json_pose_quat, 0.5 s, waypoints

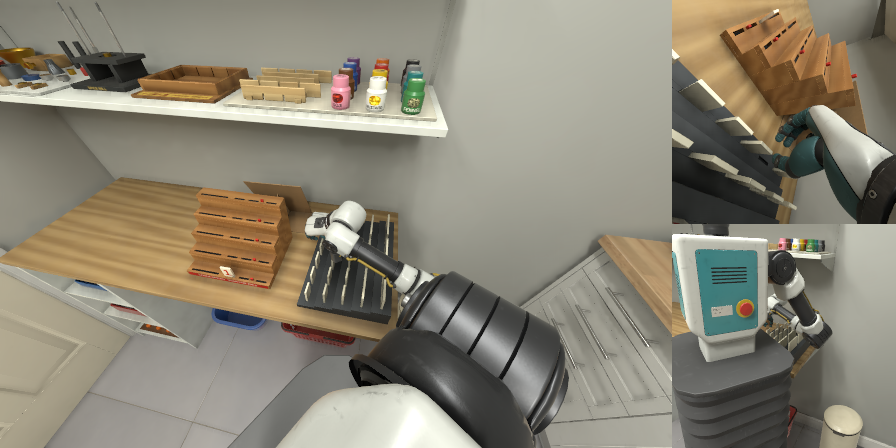R 447 -382 99, 25 -37 -89, 83 55 0, 17, tips 15 31 125, 24 63 125, 6 63 125, -10 40 66, -22 39 59. Base. Head -45 46. Camera 48 -62 686, 49 -49 -72, -70 -71 0
{"arm": {"position": [0.447, -0.382, 0.099], "rotation": [0.204, 0.459, 0.858, -0.109], "gripper": 0.017, "thumb": [0.015, 0.031, 0.125], "index": [0.024, 0.063, 0.125], "middle": [0.006, 0.063, 0.125], "ring": [-0.010, 0.040, 0.066], "little": [-0.022, 0.039, 0.059]}, "base": [0.000, 0.000, 0.000], "head": [-0.781, 0.798]}

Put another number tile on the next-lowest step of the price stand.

{"arm": {"position": [0.447, -0.382, 0.064], "gripper": 0.000, "thumb": [0.015, 0.040, 0.125], "index": [0.024, 0.053, 0.126], "middle": [0.006, 0.055, 0.125], "little": [-0.021, 0.039, 0.059]}, "head": [-0.779, 0.798]}
